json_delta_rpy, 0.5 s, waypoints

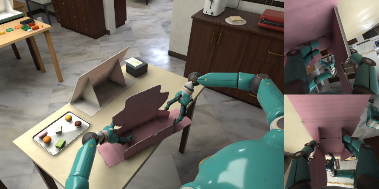R 559 -153 57, -2 56 -83, -100 -5 0, 80, tips 0 -52 151, 12 39 148, -12 52 150. L 605 110 41, 26 -83 -49, 90 4 43, 66, tips 0 42 146, 12 -40 146, -12 -41 146. Base. Camera -60 413 897, 65 -40 -64, -51 -86 1

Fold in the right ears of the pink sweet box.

{"right": {"position": {"x": 1.6, "y": 2.6, "z": -2.6}, "rotation": {"roll": 0.7, "pitch": 0.0, "yaw": -0.4}, "grip": 0.51, "thumb": {"thumb_x": 0.0, "thumb_y": 3.1, "thumb_z": -1.7}, "index": {"index_x": 0.0, "index_y": -2.5, "index_z": -0.6}, "middle": {"middle_x": 0.0, "middle_y": -4.1, "middle_z": -1.0}}, "left": {"position": {"x": -4.3, "y": 0.4, "z": -16.7}, "rotation": {"roll": 0.8, "pitch": 0.1, "yaw": -0.3}, "grip": 0.66, "thumb": {"thumb_x": 0.0, "thumb_y": -0.3, "thumb_z": 0.0}, "index": {"index_x": 0.0, "index_y": -36.0, "index_z": -5.0}, "middle": {"middle_x": 0.0, "middle_y": 0.3, "middle_z": 0.0}}, "base": {"forward": -0.1, "left": 0.1, "turn_left": 0.0}}
